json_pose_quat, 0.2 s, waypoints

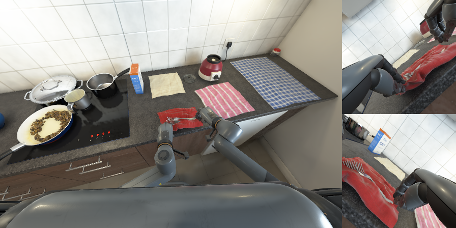R 487 -176 953, 39 16 -91, 84 33 42, 0, tips 17 43 123, 24 53 125, 6 52 124, -13 52 121. L 417 3 947, 50 2 -86, -86 -2 -50, 0, tips 16 -37 125, 24 -51 125, 6 -51 126, -13 -47 121. Base. Head -2 55. Camera 122 -3 1521, 57 -2 -82, -3 -100 0
{"right": {"position": [0.487, -0.176, 0.953], "rotation": [0.118, 0.549, 0.807, 0.181], "gripper": 0.000, "thumb": [0.017, 0.043, 0.123], "index": [0.024, 0.053, 0.125], "middle": [0.006, 0.052, 0.124], "ring": [-0.013, 0.052, 0.121]}, "left": {"position": [0.417, 0.003, 0.947], "rotation": [0.188, -0.690, 0.675, -0.181], "gripper": 0.000, "thumb": [0.016, -0.037, 0.125], "index": [0.024, -0.051, 0.125], "middle": [0.006, -0.051, 0.126], "ring": [-0.013, -0.047, 0.121]}, "base": [0.000, 0.000, 0.000], "head": [-0.033, 0.961]}

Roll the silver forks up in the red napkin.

{"right": {"thumb": [0.017, 0.045, 0.122], "index": [0.024, 0.050, 0.124], "middle": [0.006, 0.051, 0.124], "ring": [-0.014, 0.052, 0.121]}, "left": {"thumb": [0.019, -0.059, 0.117], "index": [0.023, -0.039, 0.120], "middle": [0.006, -0.045, 0.123], "ring": [-0.013, -0.048, 0.120]}}
